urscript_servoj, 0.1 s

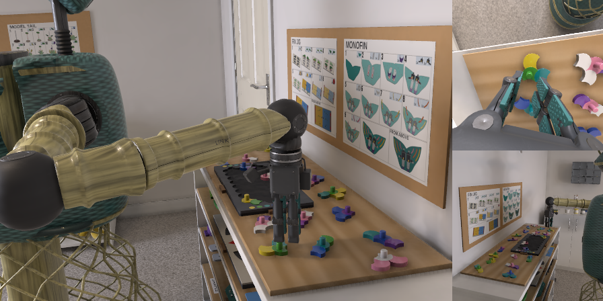R joints 105 89 79 117 -88 -94 50, 554 -548 65, 0 0 -100, 37 93 0, 30. Torso joints 532. Base. Camera 330 -1420 479, 12 96 -26, 99 -13 -5
servoj([1.8413, 1.5542, 1.3736, 2.0447, -1.5343, -1.6386, 0.8692])
rq_move(187)
set_torso([0.532])
set_base([0.000, 0.000, 0.0000])

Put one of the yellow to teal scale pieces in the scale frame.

servoj([1.8390, 1.5555, 1.3706, 2.0457, -1.5372, -1.6340, 0.8701])
set_base([0.000, 0.000, 0.0004])
